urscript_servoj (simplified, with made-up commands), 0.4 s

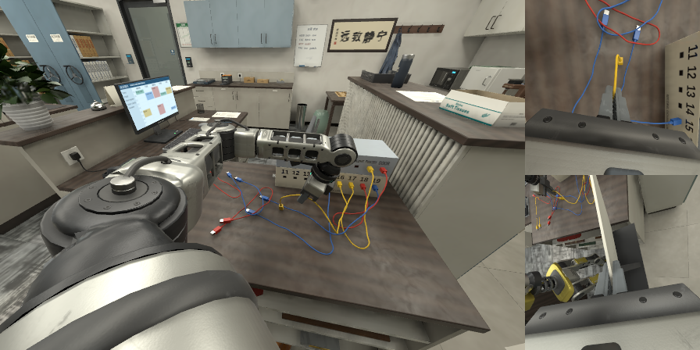R joints 131 65 -121 81 -41 88 -35, 452 -323 329, 4 58 -82, 77 -54 -35, 4. L joints 76 55 -81 101 70 -107 162, 431 339 120, -8 35 -93, 89 46 9, 3. Torso joints 461. Base. Head 55 35. Camera 91 72 501, 47 67 -57, 82 -57 0
right: servoj([2.2831, 1.1395, -2.1116, 1.4155, -0.7242, 1.5389, -0.6054])
right: rq_move(246)
left: servoj([1.3248, 0.9676, -1.4108, 1.7630, 1.2282, -1.8663, 2.8204])
left: rq_move(248)
set_torso([0.461])
set_base([0.000, 0.000, 0.0000])
set_head([0.9609, 0.6117])

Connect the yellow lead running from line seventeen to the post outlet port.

right: servoj([2.2817, 1.1378, -2.1110, 1.4102, -0.7179, 1.5443, -0.6050])
right: rq_move(255)
left: servoj([1.2866, 0.7838, -1.4646, 1.5983, 1.2194, -1.8258, 2.8351])
left: rq_move(255)
